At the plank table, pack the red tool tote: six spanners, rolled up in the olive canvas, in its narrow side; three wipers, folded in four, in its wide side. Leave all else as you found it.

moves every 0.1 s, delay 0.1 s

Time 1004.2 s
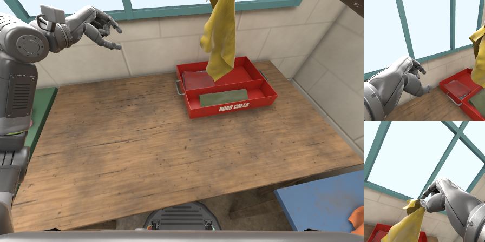C555 R528521379481573565500434575000t516542623i517555624m507545563r490543556l478542551e604532297 L453556367558571541500550413021t515479625i516428625m506457574r490460566l478461560e390590282 E500552

R472499482500499501500
R475499484
R478499486
R484499490
R491499493
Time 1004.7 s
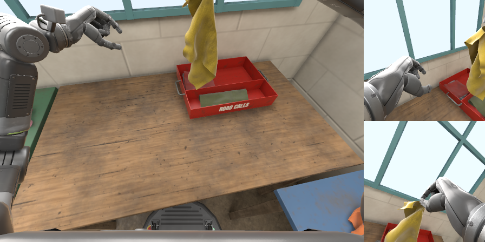C555 R514521371480573565501434575000t516544622i517553623m507545563r490543556l478542551e596529301 L453556367558571541500550413021t515479625i516428625m506457574r490460566l478461560e390590282 E500552

R497499496
Rt499499502i499501502m499499511r500497510l501498509
hold
Ri500499501
Rt500501500i500496500l500500502
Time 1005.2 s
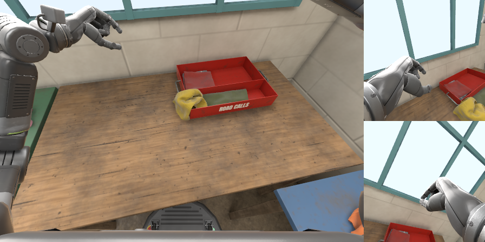C555 R511521369480573565500434575000t515542624i516555626m506543571r490540564l479539558e595528302 L453556367558571541500550413021t515479625i516428625m506457574r490460566l478461560e390590282 E500552

Rt501510496i502490496m500500499r500500499l500500499
Rt502518493i503482492m500500497r500500497l500500497
Rt502515495i503486494l501500497
Rt501504499i501496499m500500497r500500497l501501497
Rt501503499i501497499m500500497r500500497
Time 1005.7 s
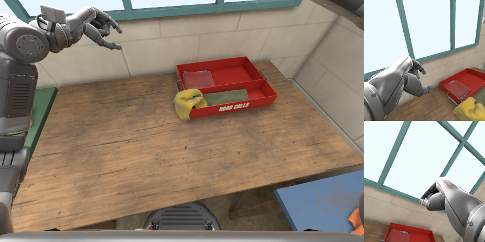C555 R511521369480573565500434575000t514543624i516553625m506544571r490540563l479539557e595528302 L453556367558571541500550413021t515479625i516428625m506457574r490460566l478461560e391590282 E500552

R504500498m500500497l500500498 L504501499
R508503498500500501500m500500497l500500498 L508504499499499501500t500501500i499499500
R515506498499499502500t500501499i500498499m500500499r500501500l500500499 L516509500497498503500
R522510498498498502500t500498499i500500499m500500503r500500502l500500502 L522512501496497504500
R528513497498498503500t500491500i499506500m500500505r500500504l500500502 L529517501495497505500t500502500i500498500
